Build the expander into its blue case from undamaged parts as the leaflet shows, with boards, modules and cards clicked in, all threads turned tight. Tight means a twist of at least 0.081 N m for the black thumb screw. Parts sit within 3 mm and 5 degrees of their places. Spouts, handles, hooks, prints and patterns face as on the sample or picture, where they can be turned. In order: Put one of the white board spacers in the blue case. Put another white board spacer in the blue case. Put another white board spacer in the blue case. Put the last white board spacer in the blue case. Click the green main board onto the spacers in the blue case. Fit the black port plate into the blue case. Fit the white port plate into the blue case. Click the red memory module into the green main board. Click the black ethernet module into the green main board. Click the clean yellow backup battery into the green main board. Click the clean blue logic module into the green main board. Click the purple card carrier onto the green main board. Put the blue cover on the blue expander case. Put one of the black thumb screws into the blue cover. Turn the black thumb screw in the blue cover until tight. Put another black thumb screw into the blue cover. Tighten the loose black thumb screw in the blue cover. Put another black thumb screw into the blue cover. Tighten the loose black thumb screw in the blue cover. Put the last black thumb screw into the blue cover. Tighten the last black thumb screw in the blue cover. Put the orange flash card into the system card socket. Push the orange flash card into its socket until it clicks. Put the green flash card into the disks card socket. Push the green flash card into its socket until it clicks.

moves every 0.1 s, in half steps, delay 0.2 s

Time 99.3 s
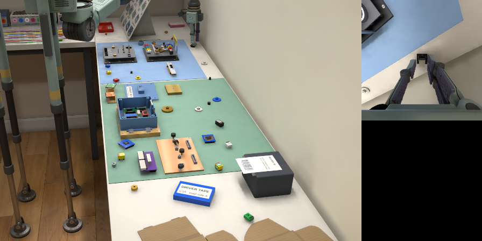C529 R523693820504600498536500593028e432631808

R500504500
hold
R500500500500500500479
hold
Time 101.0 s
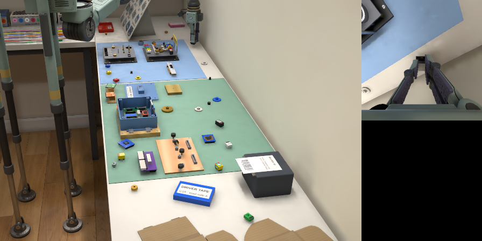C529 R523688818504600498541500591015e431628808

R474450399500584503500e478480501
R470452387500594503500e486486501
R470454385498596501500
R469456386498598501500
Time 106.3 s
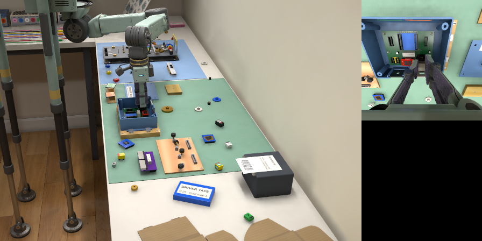C529 R470686618504600500481500598015e481635707

R500500500
hold
R500502500
R500510500
R500516500
hold
R500518500
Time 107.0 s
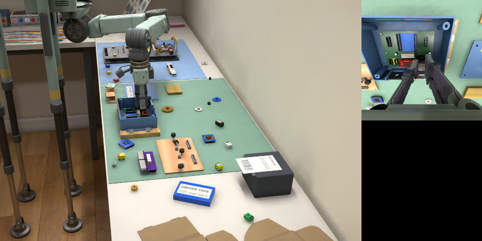C529 R470687619504600500481500598015e481636707

hold
hold
R500522500
R500526500
hold
R500528500
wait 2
R500532500
R500536500
R500536500
hold
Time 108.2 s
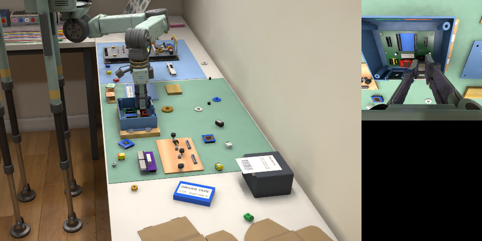C529 R470687619504600500481501598015e481636707

hold
R500518500
R500502500
R500498500
hold
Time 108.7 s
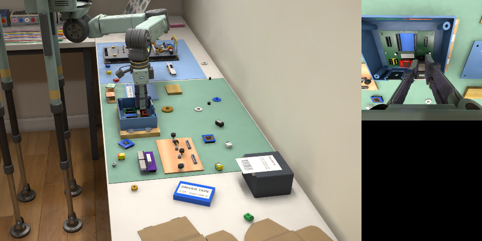C529 R470687619504600501481500598015e481636707

hold
R500498500500502500510
R500498500500502500505
hold
hold
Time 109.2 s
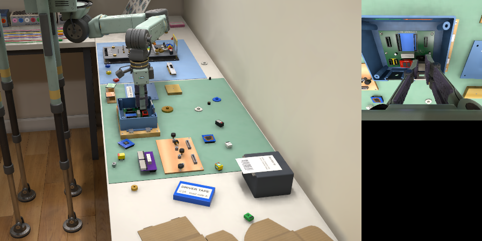C529 R470687619504600500482500598019e481636707

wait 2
R500480500
R500456500
R500426500e492472493
R499410498
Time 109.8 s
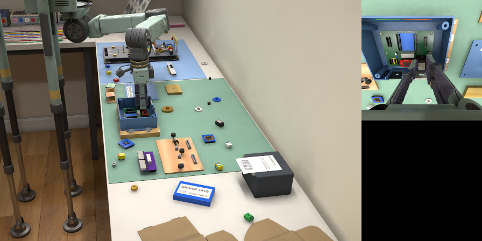C529 R471684619504600501482500598020e481633707

R500412500
R500430500
R500460500
R500488500
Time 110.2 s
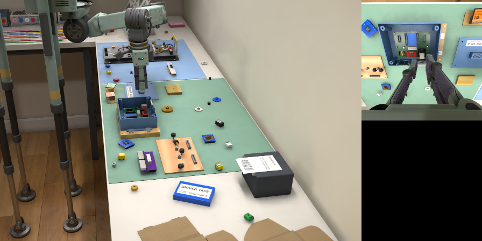C529 R470666619504600500482500598020e478625705

hold
hold
hold
hold
B500499500
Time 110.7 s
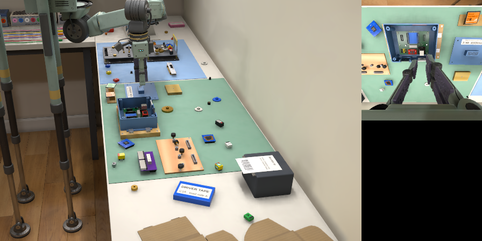C529 R470662619504600501482500598020e478624705

B499497500
B497494500
B495491500
B494488500
B493485500
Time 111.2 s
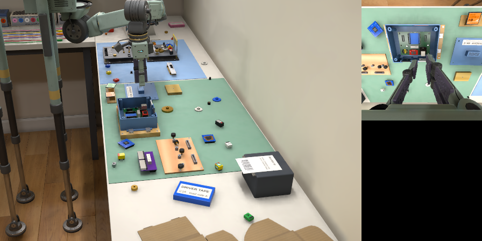C529 R470662616504600501482500598020e477625702

B492481500
B490478500
B488476500
B487474500
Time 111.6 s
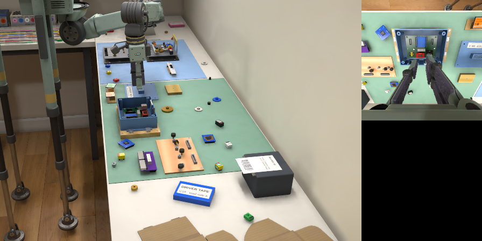C529 R467663606504600501482500598020e475625694

B486471500
B485468500
B484466500
B484465500
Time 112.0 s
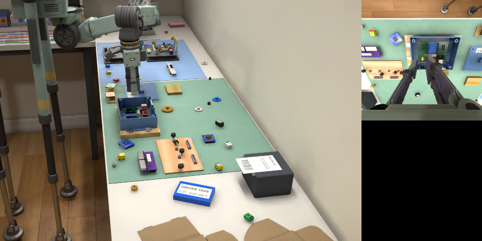C529 R464662594504600501482500598020e471625681

B483463501
B482461501
B481459500
B480459500
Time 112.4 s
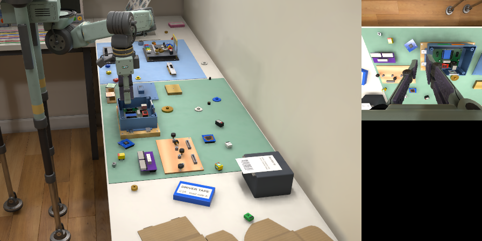C529 R459663575504600501482500598020e467625663

B480458500
B479456500
B479455500
B479455500
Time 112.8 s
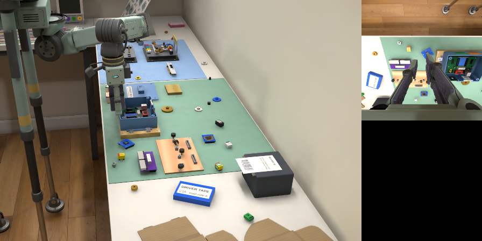C529 R455662557504600501482500598020e462625643

B479455500
B479455500
B479456500
B479455501
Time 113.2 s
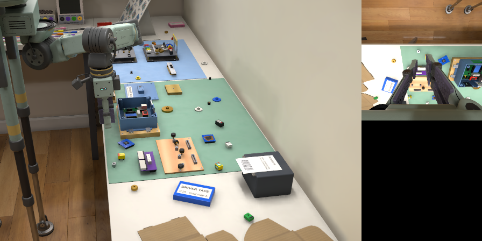C529 R449663536504600501482500598020e457625622

B479456501
B480457500
B480458500
B481460500
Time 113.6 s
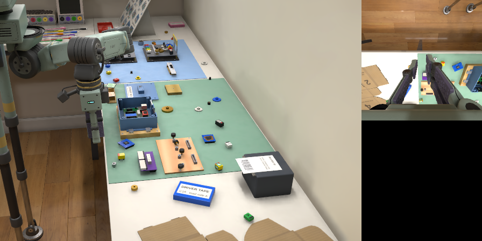C529 R444662515504600501482500598020e451625602

B482461500
B483464500
B483465500
B484467500
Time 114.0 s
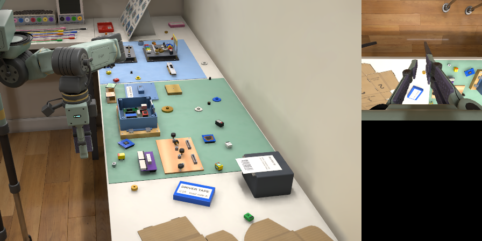C529 R439663495504600501482500598020e447625583

B486469500
B487472500
B488475500
B489477500
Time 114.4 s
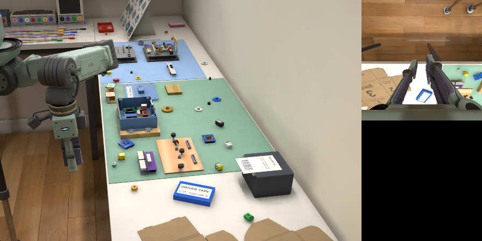C529 R436663482504600501482500598020e443625569

B490479500
B492483500
B493486501
B495489501
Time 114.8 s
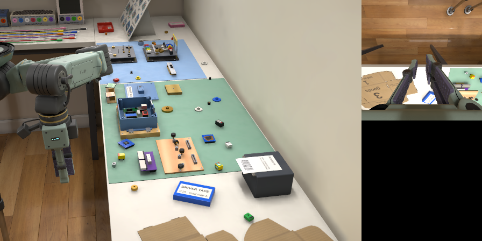C529 R433663472504600501482500598020e440625559

B496491500
B498494499
hold
hold
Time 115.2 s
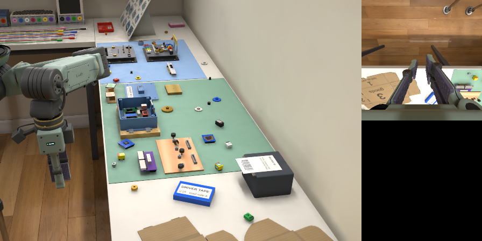C529 R432663468504600501482500598020e439625555

hold
hold
hold
R509508528500484500514
R520516560500466500500
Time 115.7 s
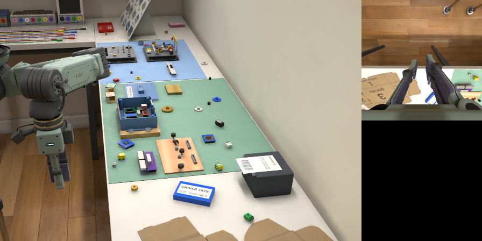C529 R432663468504600501482500598020e439625555

R532524589498450501500
R536532608497438502500
R539534618498432501500
R539534621500432503500
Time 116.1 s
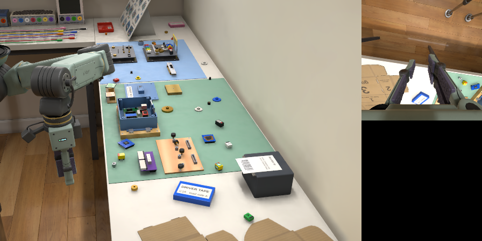C529 R437667483504600501454501589034e443626574

R539534618500434503500
R540534620500432503500
R540534620500432503500
R539534621500432503500
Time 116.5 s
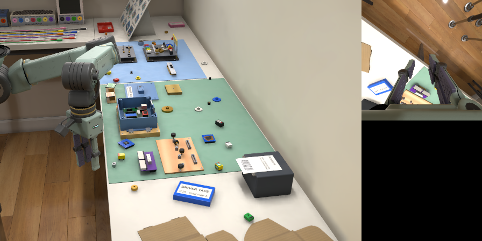C529 R447675512502600500413501549034e441629601

R539532618498432501500e457520605
R538532614500436500500e454522595
R532528596501446502500
R523520570501460502500
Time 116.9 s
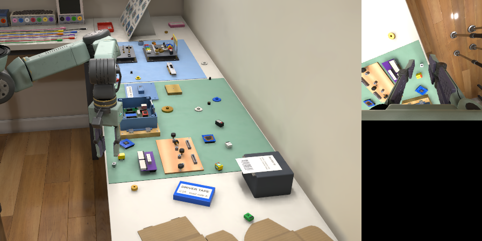C529 R454682535500600500400500506034e431634625

R513510538500478500500
hold
hold
hold
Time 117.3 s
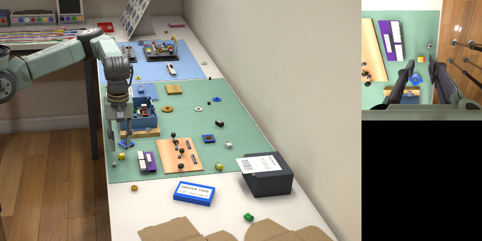C529 R459685548500600499402500481034e427635632

hold
R500522503501496502500
R498544504503494500500
R500546503502496499500
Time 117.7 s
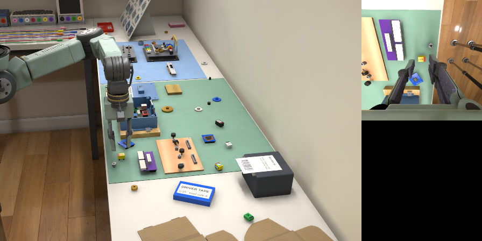C529 R459686548500600500402500481034e427636632

R500530500
R498514501
hold
hold
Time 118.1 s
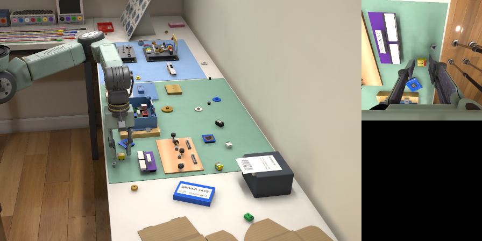C529 R459694548500600501402500478034e427638633

R502500499500500500476
hold
R500500500
hold
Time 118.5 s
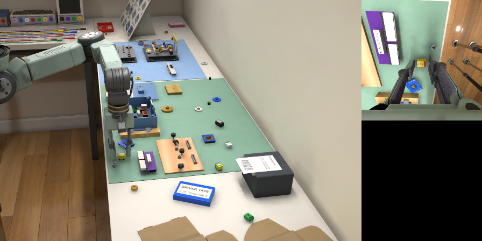C529 R459694548500600501402500478028e427639633

hold
hold
hold
hold
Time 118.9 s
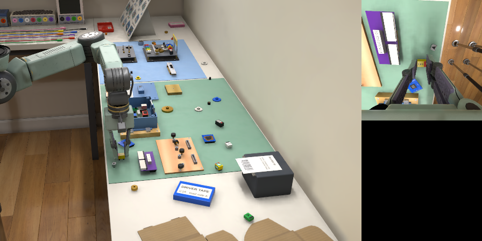C529 R458694549500600501402500478021e427639633

hold
hold
R500482500
R502464503
R505450516500510500500
